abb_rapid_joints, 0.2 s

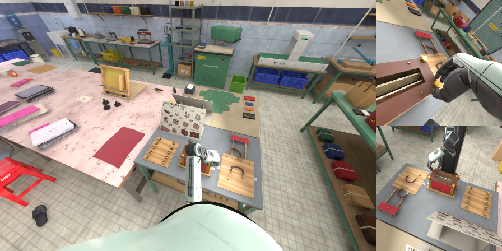R joints -22 5 111 -36 -102 61, 539 61 157, -1 0 -100, 61 -79 0, 30, tips 19 31 149, 31 81 150, 8 80 150, -14 48 80. Torso joints 766. Base. Head 23 46. Camera 105 32 940, 64 27 -72, 39 -92 0
MoveAbsJ [-21.7,5.1,111.0,-36.3,-101.8,61.4], vmax, fine, tool0;
g_MoveTo 30.3;
Set_thumb [19.2,31.3,148.6];
Set_index [30.7,81.0,149.9];
Set_middle [7.7,80.3,150.1];
Set_ring [-13.5,48.1,79.5];
Set_torso [766.5];
Set_base [0.0,0.0,0.0];
Set_head [23.0,45.7];

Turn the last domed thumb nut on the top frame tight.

MoveAbsJ [-17.8,0.4,116.6,-27.8,-91.0,43.4], vmax, fine, tool0;
g_MoveTo 30.5;
Set_thumb [19.0,30.6,148.5];
Set_index [30.7,81.0,150.0];
Set_ring [-13.6,48.1,79.2];
Set_base [-0.2,0.0,0.0];
